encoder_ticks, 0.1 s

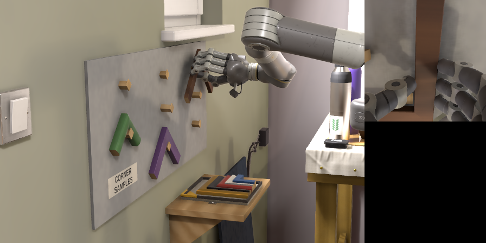R joints 25 74 -73 125 34 -116 60, 270 -645 1318, 61 -79 2, 56 44 70, 27, tips 0 -25 175, 30 25 177, 0 25 177, -30 25 178. Torso joints 985. Camera 1449 1015 1517, -54 -82 -18, -83 56 -2
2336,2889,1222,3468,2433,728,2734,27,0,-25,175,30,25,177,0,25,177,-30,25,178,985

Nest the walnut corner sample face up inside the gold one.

2339,2887,1224,3473,2437,715,2737,12,0,-9,169,30,16,175,0,17,175,-30,15,175,985
